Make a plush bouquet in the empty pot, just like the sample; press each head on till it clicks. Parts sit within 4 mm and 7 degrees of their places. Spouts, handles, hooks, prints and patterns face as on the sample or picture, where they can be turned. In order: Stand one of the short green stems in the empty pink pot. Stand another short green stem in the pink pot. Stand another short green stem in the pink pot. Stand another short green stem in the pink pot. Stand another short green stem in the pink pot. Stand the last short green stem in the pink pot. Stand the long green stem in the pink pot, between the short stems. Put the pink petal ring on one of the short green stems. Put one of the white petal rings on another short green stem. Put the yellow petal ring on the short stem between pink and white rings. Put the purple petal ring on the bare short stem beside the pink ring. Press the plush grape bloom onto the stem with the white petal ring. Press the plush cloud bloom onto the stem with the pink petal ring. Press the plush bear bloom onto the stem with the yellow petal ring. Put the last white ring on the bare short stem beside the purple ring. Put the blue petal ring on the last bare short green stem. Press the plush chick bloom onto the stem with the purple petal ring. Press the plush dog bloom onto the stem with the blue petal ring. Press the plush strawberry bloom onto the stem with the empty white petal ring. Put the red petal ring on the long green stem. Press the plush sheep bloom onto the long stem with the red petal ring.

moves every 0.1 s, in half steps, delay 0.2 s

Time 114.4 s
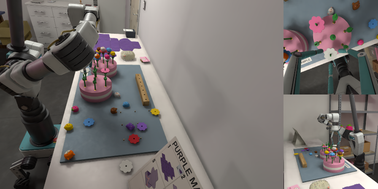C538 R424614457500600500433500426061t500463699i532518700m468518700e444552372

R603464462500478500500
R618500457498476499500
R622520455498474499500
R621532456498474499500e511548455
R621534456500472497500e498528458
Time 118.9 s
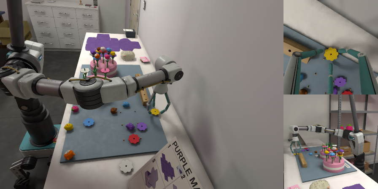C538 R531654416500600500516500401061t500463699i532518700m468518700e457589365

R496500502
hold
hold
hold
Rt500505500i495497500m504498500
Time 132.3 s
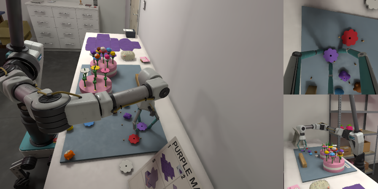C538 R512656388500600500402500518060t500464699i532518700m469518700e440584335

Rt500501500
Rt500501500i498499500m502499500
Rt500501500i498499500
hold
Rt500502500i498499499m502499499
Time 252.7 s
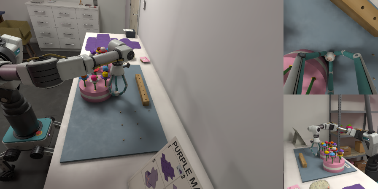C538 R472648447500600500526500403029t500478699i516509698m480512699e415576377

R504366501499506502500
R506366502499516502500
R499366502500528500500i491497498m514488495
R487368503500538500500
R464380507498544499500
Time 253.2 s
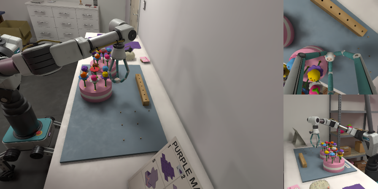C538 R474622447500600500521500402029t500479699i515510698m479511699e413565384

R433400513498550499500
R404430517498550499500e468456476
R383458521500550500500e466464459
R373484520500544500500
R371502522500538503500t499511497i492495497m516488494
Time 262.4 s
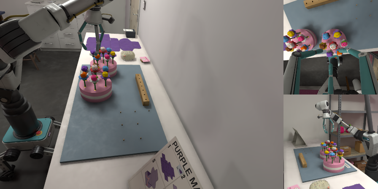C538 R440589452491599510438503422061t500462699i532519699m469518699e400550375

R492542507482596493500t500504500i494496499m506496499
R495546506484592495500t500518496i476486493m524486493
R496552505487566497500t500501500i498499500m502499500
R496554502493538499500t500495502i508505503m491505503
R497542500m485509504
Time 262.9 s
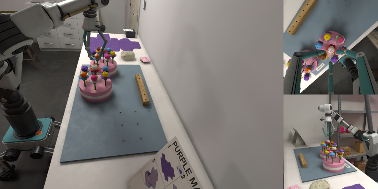C538 R439599452500600501403500474022t500477697i513508695m487507695e397545375

hold
hold
hold
hold
hold
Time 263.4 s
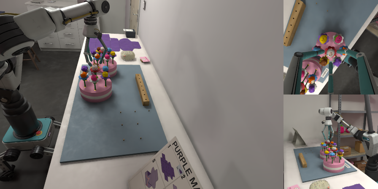C538 R439604452500600500402500481051t500467700i528516700m472516699e398547374

R497498503
Re500500500
hold
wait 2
R497508500
R499518502
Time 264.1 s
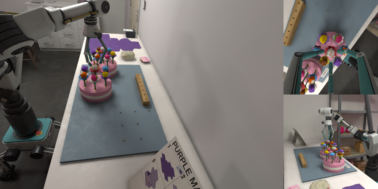C538 R439604452499600500402499480051t500467700i528516700m472516699e398546374

R499528502
R497532503
R496528502
R496520502
R497510500
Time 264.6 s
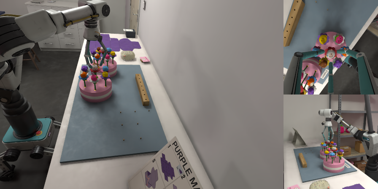C538 R439610452499600500402499480051t500467700i528516700m472516699e399548373

hold
R499500502
hold
hold
Rt500506500i495497500m505497500
Rt500512500i490494500m510494500
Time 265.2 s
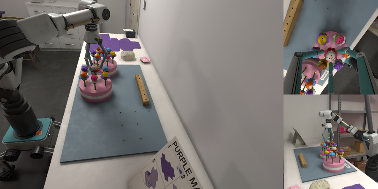C538 R439612452499600500402499480051t500467700i528516700m472516699e399549373

Rt500512500i489494500m510494500
Rt500502500i498499500m501499500
Rt500504498i494496497m506497498
Rt500508497i489493496m511494496
Rt500511497i486492495m514492495
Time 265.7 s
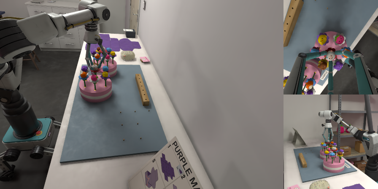C538 R439612452499600500402499480033t500478699i520511700m479512699e399549373

hold
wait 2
R495498503501502498500i486493496m513493496
R493498505501504498500
R492498504500506500500
R492498504
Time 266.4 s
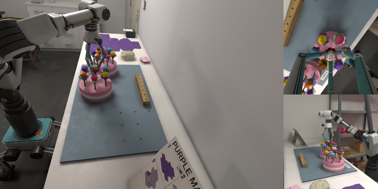C538 R439612452500600501402500482029t500480699i518511699m481511699e399549373

hold
R495498503500502500500
hold
hold
hold
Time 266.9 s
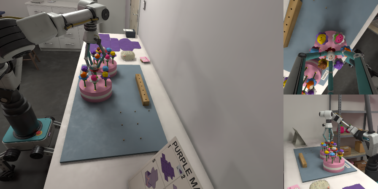C538 R438612453500600500401500484029t500480699i518511699m481511699e399549373

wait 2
Rt500504499i493496498m507497498
Rt500501500i500500501m501500500
Rt500499500i501500500m499500500
Rt500498500i501501500m499501500
R499498502t500498500i501501500m498501500
Rt500497500i502501500m498501500
Rt500491500i508504500m493504500
Rt500486501i512507500m488507500
Rt500483501i514508500m486508500
Rm491505500
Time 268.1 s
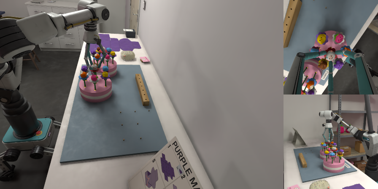C538 R438612453500600500401500484045t500472699i525514700m474515699e399549373

hold
Ri502501500m499501500
hold
hold
R496486502
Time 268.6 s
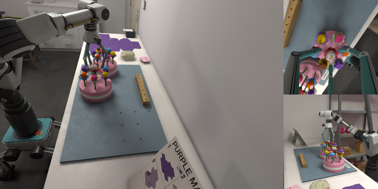C538 R438612453500600500401500484072t500457700i537521700m463521699e399549373

R496468502
R497440503e489478514
R497412503
R496394502
R496384502
R496394502
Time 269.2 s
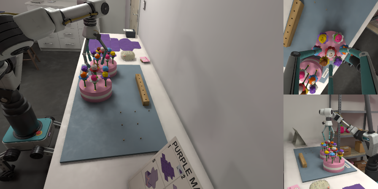C538 R439602453500600500401500484072t500457700i537521700m463521699e396544376

R499412502498500499500
R496440502
R496466502
R496484502
hold
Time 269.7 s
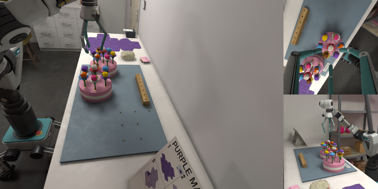C538 R438583453500600500401500484072t500457700i537521700m463521699e394539381

hold
hold
hold
hold
hold
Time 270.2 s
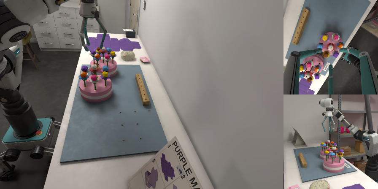C538 R438582452500600500401500484072t500457700i537521700m463521699e394539381

hold
hold
hold
hold
hold
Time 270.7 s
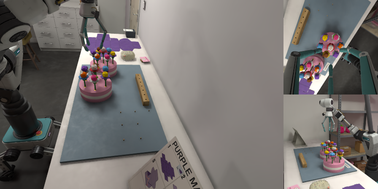C538 R438582452500600500401500484072t500457700i537521700m463521699e394539381

done
